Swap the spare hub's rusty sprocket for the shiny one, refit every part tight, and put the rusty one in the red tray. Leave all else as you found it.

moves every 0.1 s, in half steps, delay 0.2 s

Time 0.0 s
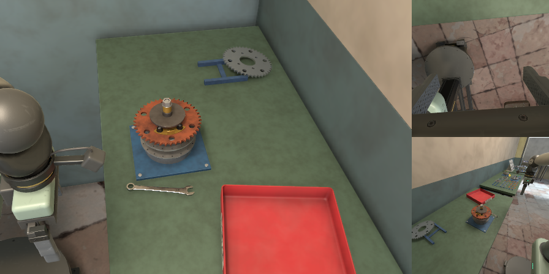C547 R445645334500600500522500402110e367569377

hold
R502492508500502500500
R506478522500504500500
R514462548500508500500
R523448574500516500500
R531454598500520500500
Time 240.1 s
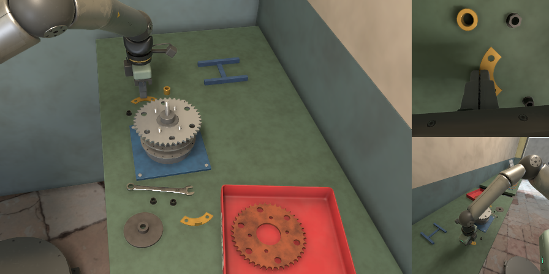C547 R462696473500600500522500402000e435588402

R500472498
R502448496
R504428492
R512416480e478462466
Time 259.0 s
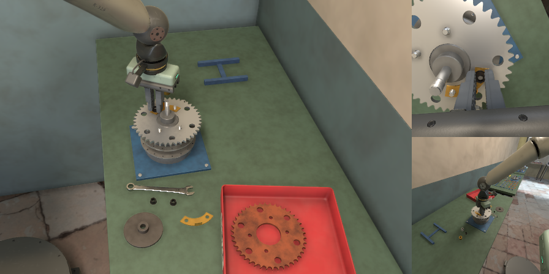C547 R476670430500600500412500547011e409559397

R500498500500538500500e492498522
R500498500500516500500
hold
hold
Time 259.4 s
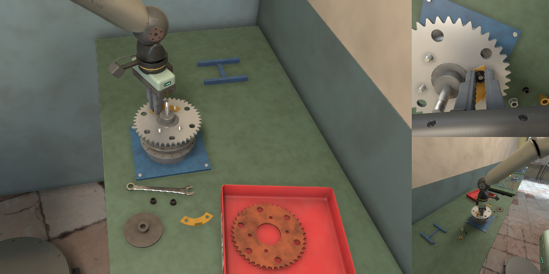C547 R476670430500600500440500580011e408558402

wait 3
R500496500
hold
hold
R500496500500500500510
R500496500500500500506
hold
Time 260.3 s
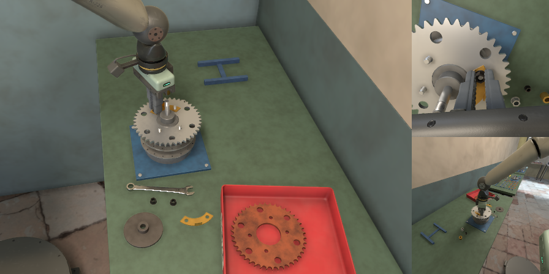C547 R476670430500600500440500580017e408558402

hold
R500496500500490500500
R500488500500476500500
R500486500500450500500
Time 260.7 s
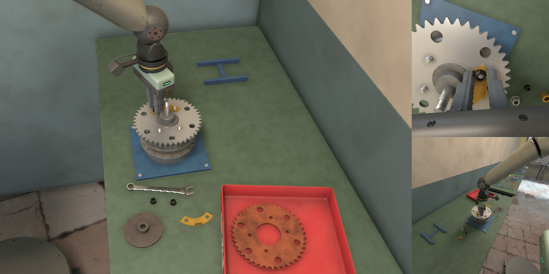C547 R476669430500600500440500580017e407558401

R500494500500418500500
R500500500500398500500
R500500500500392500500
R498500500500392500500e514506468
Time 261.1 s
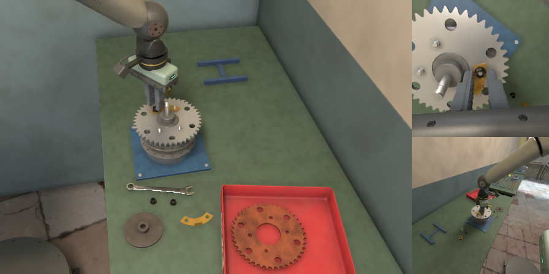C547 R476667430500600500410500543017e408558398

R500500500500392500500
R500500498500392500500
R500500500500390500500
R500500500500392500500e516512468
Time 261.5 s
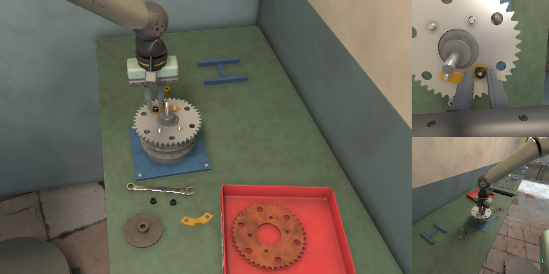C547 R476667430500600500407500463017e410559391

R500500500500392500500
R500500500500392500500
R500500500500392500500
R500500500500392500500e518516466
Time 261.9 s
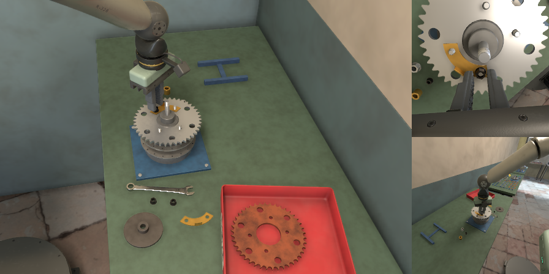C547 R476667430500600500464500407017e413561385

R500500500500392500500
R500502500500392500500
R500500500500392500500e518522466
R500500500500392500500
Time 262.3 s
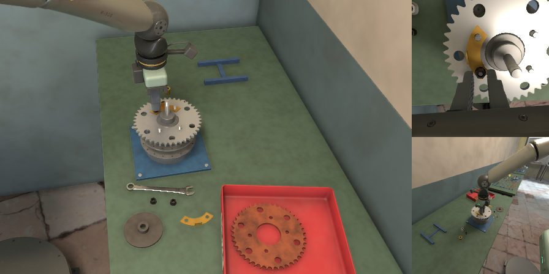C547 R476667430500600500544500410017e417565377

R500500500500392500500
R500500502500392500500e518528466
R500500500500392500500
R500502498500390500500
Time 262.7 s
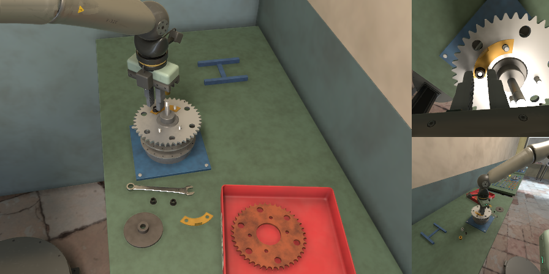C547 R476667430500600500596500471017e420570370

R500500500500392500500e520534468
R500500500500392500500
R500500500500392500500
R498506500500406500500e516532476
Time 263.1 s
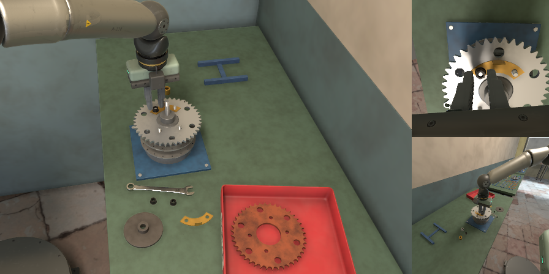C547 R476667430500600500586500551017e424577363

R500514500500436500500
R500514500500464500500
R500508502
hold
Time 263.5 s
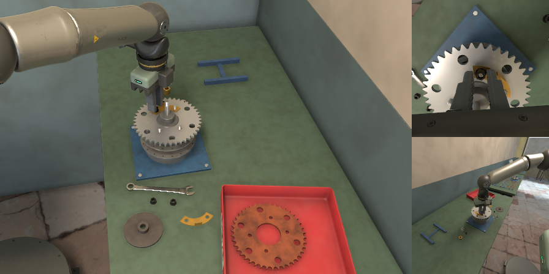C547 R476669430500600500542500591017e427583359

hold
R500500500500500500483
hold
hold
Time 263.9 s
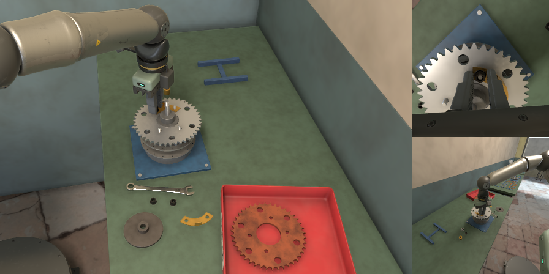C547 R476669430500600500539500592016e427583359

hold
R500500500500510500500
R500500500500528500500
R500500500500554500500e494486510
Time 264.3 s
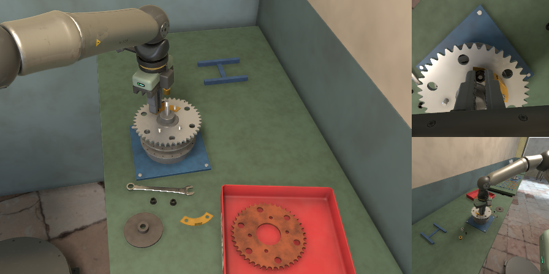C547 R476669430500600500542500591011e427582359

R500500500500584500500
R500500500500602500500
R500500500500606500500e482468528
R500500500500606500500
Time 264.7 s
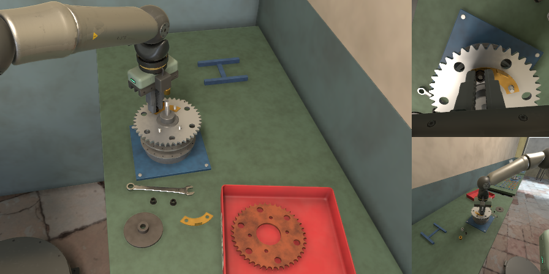C547 R476669430500600500585500553011e425577363

R500500500500608500500e484470530
R500500500498608500500
R500500500498608500500
R500500500500608500500e484476532
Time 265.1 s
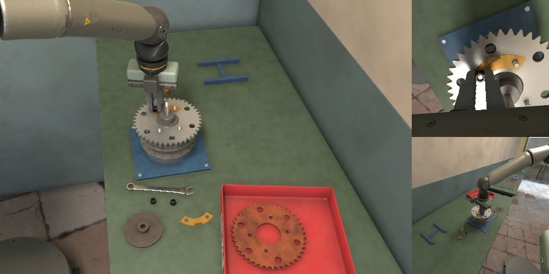C547 R476669430500600500597500475011e421571370

R500500500500606500500
R500500500500606500500
R500500500500608500500e484482534
R500500500500608500500
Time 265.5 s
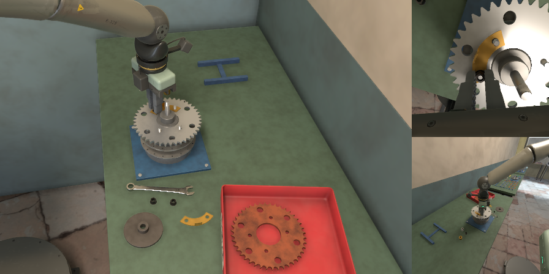C547 R476669430500600500548500412011e417565378

R500500500498608500500
R500500500498608500500e488488532
R500500500500608500500
R500500500500606500500
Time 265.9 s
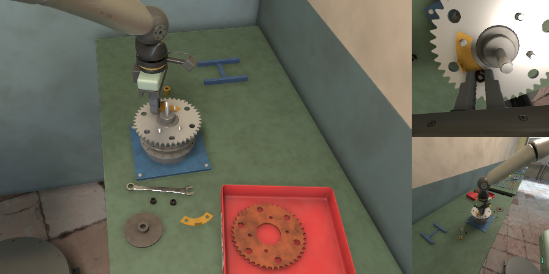C547 R476669430500600500468500405011e414562385

R500500500500606500500
R500500500500608500500
R500500500500608500500e490494526
R500500500500608500500
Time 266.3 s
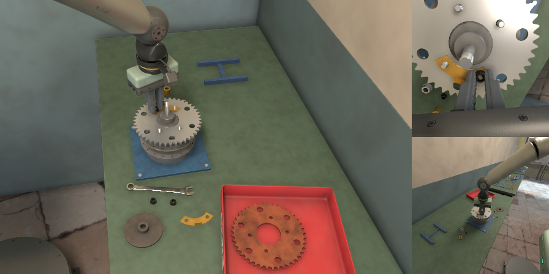C547 R476669430500600500409500458011e411560392

R500500500500608500500
R500500500500608500500
R500500500500606500500
R500500500500592500500e494498520
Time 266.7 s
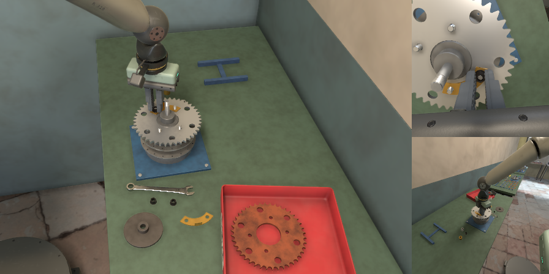C547 R476670430500600500407500538011e409558399

R500500500500566500500
R500500500500540500500
hold
hold
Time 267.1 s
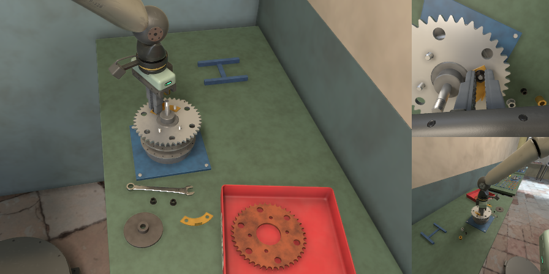C547 R476670430500600500439500579011e408558402

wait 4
R500502500
hold
hold
R500502500500500500510
R500502500500500500506
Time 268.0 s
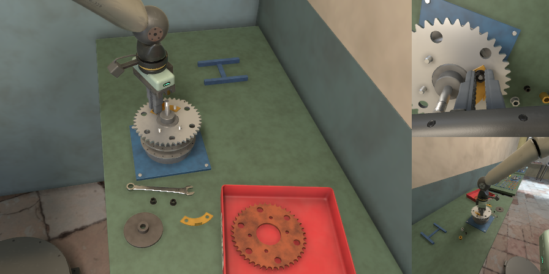C547 R476670430500600500440500580011e408558402

hold
hold
R500494500500492500500
R500486500500476500500
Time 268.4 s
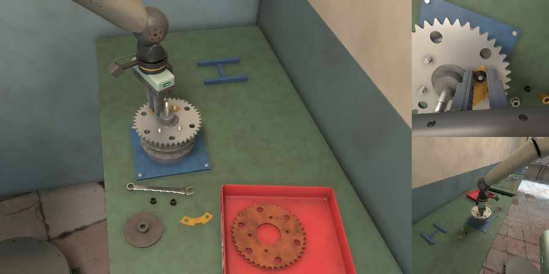C547 R476670430500600500440500580017e408558402

R500486500500450500500
R500492500500418500500
R502498500500398500500
R500500500500392500500
